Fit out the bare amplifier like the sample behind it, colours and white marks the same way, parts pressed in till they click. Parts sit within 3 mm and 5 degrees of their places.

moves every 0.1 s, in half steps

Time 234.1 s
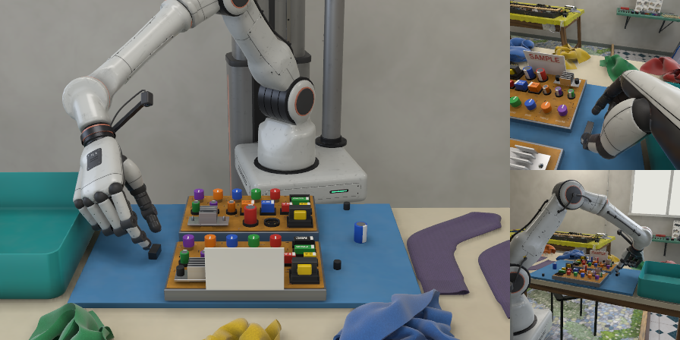C522 R447656565549587493485500401026t521533676i521599678m509562606r486557594l470555585e482561672

R502510502
hold
hold
R502510502
R502522504
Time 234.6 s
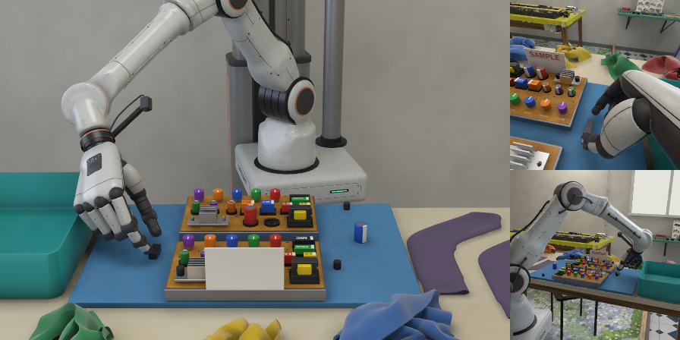C522 R447658565550586493486500401026t521533676i521599678m509562606r486557594l470555585e481562671

R502522502
R502512502
R502506502
hold
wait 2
R500500502t500505500i500495500
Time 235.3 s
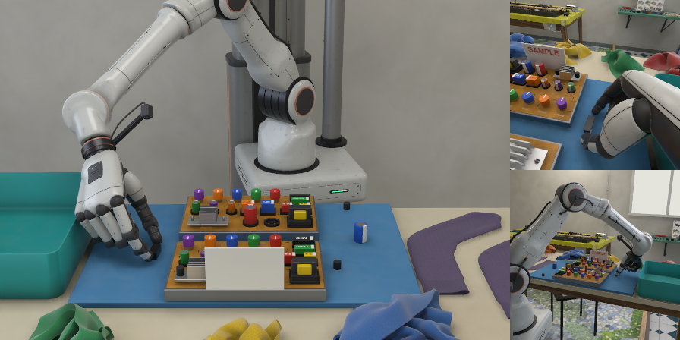C522 R447661565550586493485500401026t521533676i521599678m509562606r486557594l470555585e480563670

R500502502
Rt500505500i500495500
Rt500504500i500494500
Rt500504500
Rt500499500i500499500
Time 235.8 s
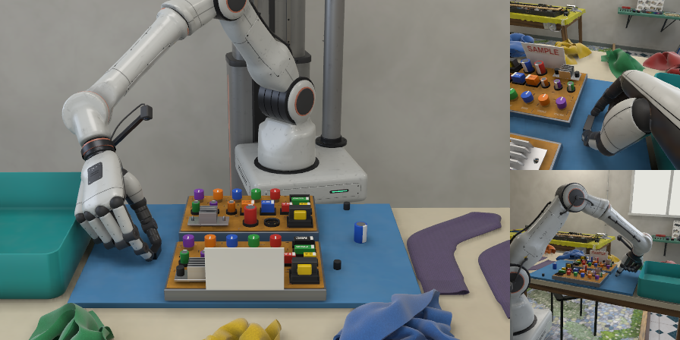C522 R447662565550586493485500401018t522539677i522594679m509562605r486557594l470555585e480563670

Rt500503499i500496498m500500499r500500499l500500499
Rt500507498i500492497m500500496r500500496l500501497
Rt501510498i501490498m500499495l501501496
Ri501492498m500500495r500500496l501501496
R502492502t501510498i501492498m500500495r500500496l501501496
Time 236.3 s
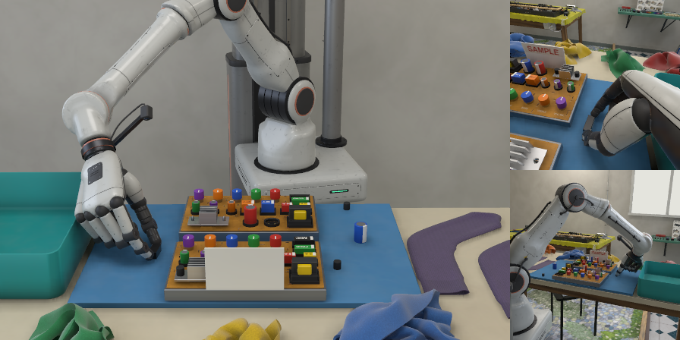C522 R447662565550586493485500401017t522539676i522592678m509562601r486557590l470556581e480563670

R502482502m500500496r500500496
R506458502500500502500m500500496r500501496l500501497
R514438504502500506500m500500496r500501496l500501497
R540424513503498516500
R569428522505498526500m500500496r499501496l500501497
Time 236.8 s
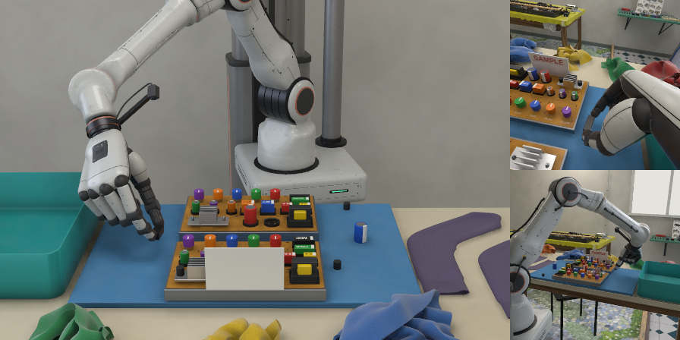C522 R451650566545589493486500401017t522539676i522592678m509562594r486558584l470558576e487557675

R591446527505498536500m500500496l500501497
R603472529505496542500
R607488530507494542500m500501497r500502498l500501498
R607494532507494542500
R595498529505496538500
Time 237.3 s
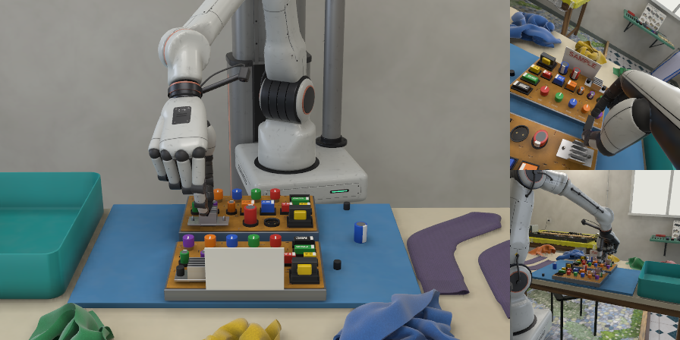C522 R476643574509600499488500401017t522540676i521592678m509563589r486560580l469560572e511545696

R585498523505496532500m500501500r499502499
R577500521505496528500
R571500522505496526500
R569500520503496526500
R569500520503498526500
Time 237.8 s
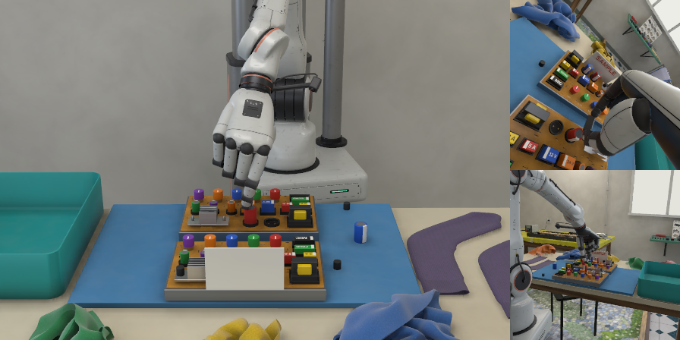C522 R495643580481598502491500400017t522540676i521592678m509564589r485561579l469560572e518544709

R569502522505498528500
R575502522505498530500
R581502523503496532500
R587502525503496536500
R595506529505496538500
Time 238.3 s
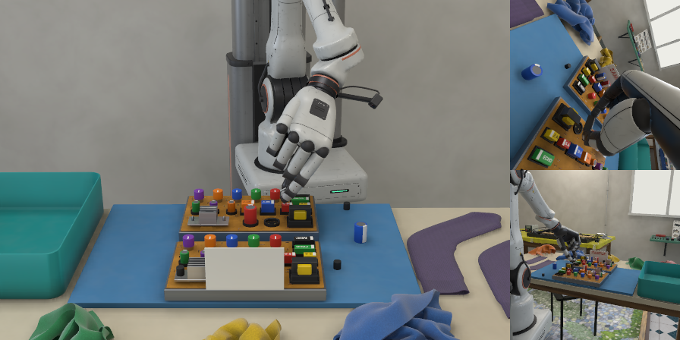C522 R516643586452588503494500400017t522540676i521592678m509564589r485561579l469560572e518544710

R597508529505498540500
R601510531505498542500
R603518533505498542500
R599532533505498542500
R585550529505498538500
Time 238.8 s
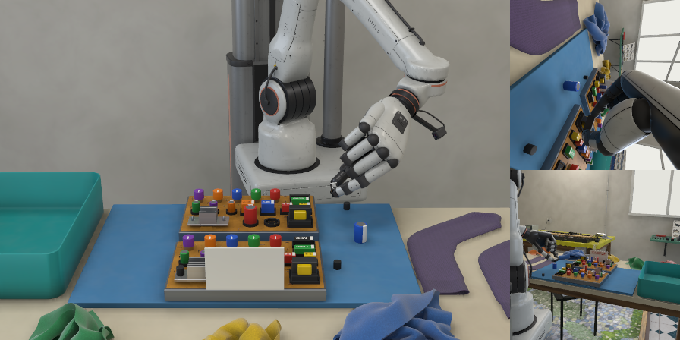C522 R542645595423563502497499400017t522540676i521592678m509564589r485561579l469560572e532546694

R567572522505498530500
R539572515505500518500
R516562509504502508500
R502538504502502502500
hold
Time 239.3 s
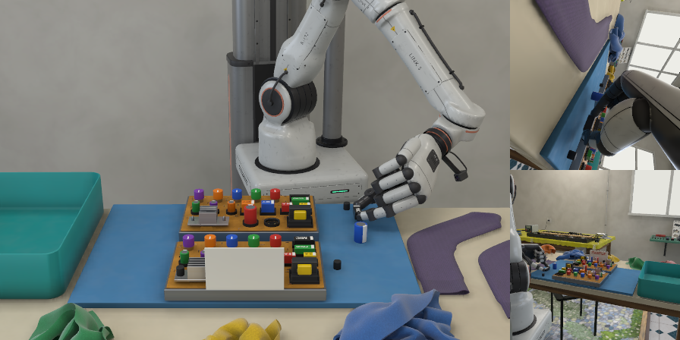C522 R552660598413550502498500400017t522540676i521592678m509564589r485561579l469560572e549554682

hold
hold
hold
Rt500510498
hold
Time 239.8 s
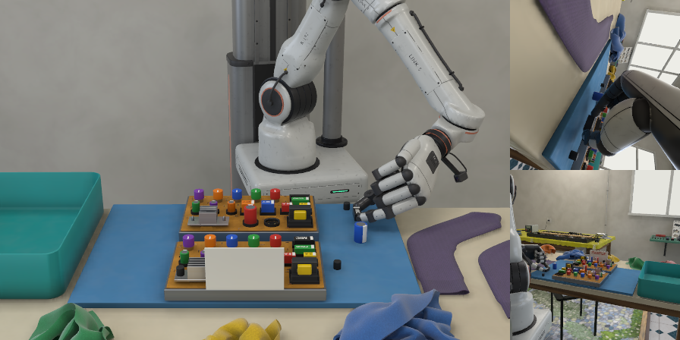C522 R552661598413550502498501400017t521540676i521592678m509564589r485561579l469560572e549554682

R494500500
hold
R496500500
hold
hold
R498504500500502498500
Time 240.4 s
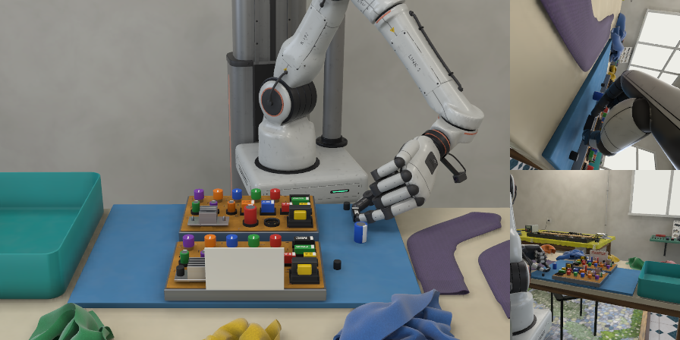C522 R552661598414550503497501400017t521540676i521593678m509564589r485561579l469560572e549554682

R498508500500504494500
R498508500500504496500
R498504500500502498500
R500502500
hold
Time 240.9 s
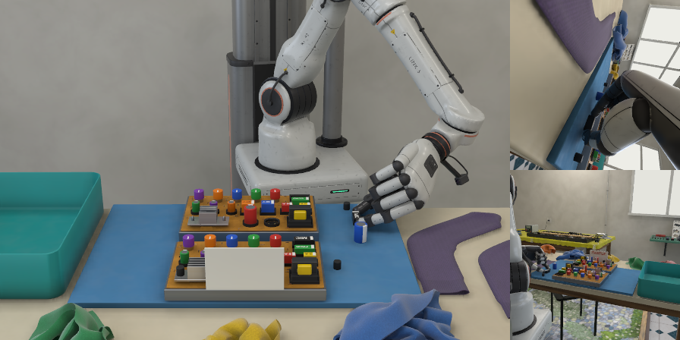C522 R552663598415552505495501400017t521540676i521593678m509564589r485561579l469560572e549555681

R498500502
hold
Rt500507499i501493499
R498498502t500502500i500498500
R496496502t500499500i500501500
Rt500498500
Rt500498500i500501500
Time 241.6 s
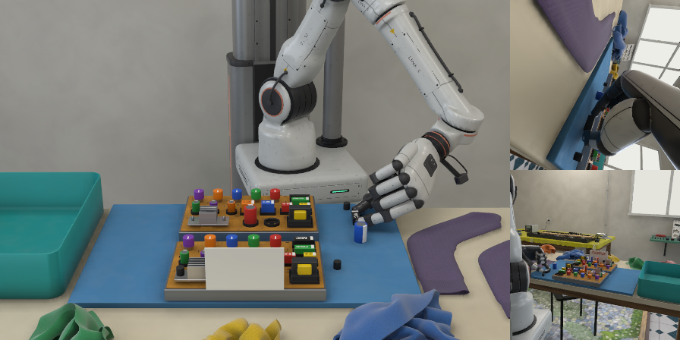C522 R552663598415552505495501400020t521539677i521594678m509564589r485561579l469560572e549555681

R498498500t500498500i500502500
R498494500t500497500i500504500
R498474500500500496500i500503500m500499502r500499501l500499501
R496452502500500490500t501498500m500499508r501496504l501498505
R494440502499500472500m500499508r501496506l501496506
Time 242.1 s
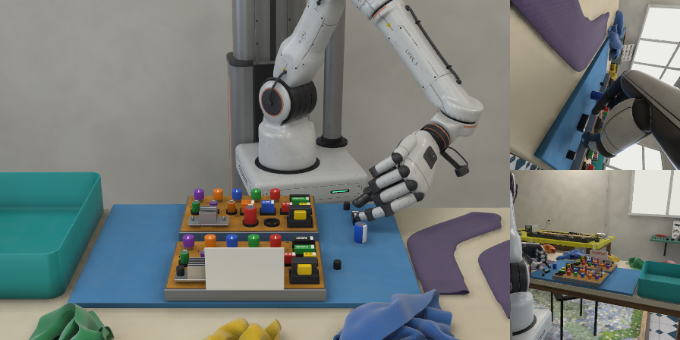C522 R552657598417555504495501400024t521535677i521598678m509563592r486560581l469559573e545552684

R492440502497500458500m500500509r501498509l500499506
R492452502497500464500t500499500m499501505r500499506l500499503
R494470502499500476500m499501505l501500502
R496486500500502488500r499500503l501500502
R498494500m500500503r500500503l501500502
